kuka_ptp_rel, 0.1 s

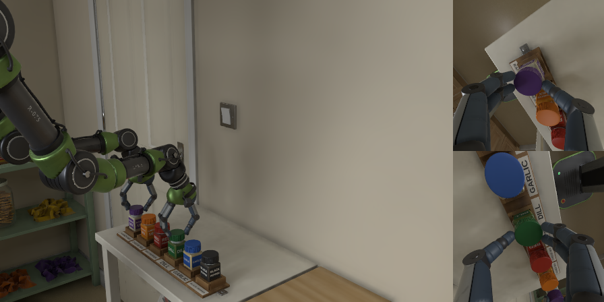R joints -20 25 61 -19 -62 -140, 617 -45 959, -15 4 -99, -96 25 16, 42, tips 0 -30 146, 12 29 147, -12 29 147. L joints 1 21 68 18 -65 141, 618 211 957, -15 10 -98, 82 -55 -18, 43, tips 0 30 146, 12 -29 146, -12 -30 146. Torso joints 832. Base. Camera -120 -1217 1596, 60 75 -27, 78 -62 -1

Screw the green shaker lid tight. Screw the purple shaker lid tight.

R: PTP_REL {A1 -0.01, A2 -0.08, A3 0.05, A4 -0.01, A5 0.03, A6 0.03}
R: GRIP(26.1)
R: SET_thumb({thumb_x 0.0, thumb_y 5.2, thumb_z -2.0})
R: SET_index({index_x 0.0, index_y -3.8, index_z -1.0})
R: SET_middle({middle_x 0.0, middle_y -4.1, middle_z -1.2})
L: GRIP(29.4)
L: SET_thumb({thumb_x 0.0, thumb_y -5.6, thumb_z -1.2})
L: SET_index({index_x 0.0, index_y 3.7, index_z -1.0})
L: SET_middle({middle_x 0.0, middle_y 4.7, middle_z -1.0})
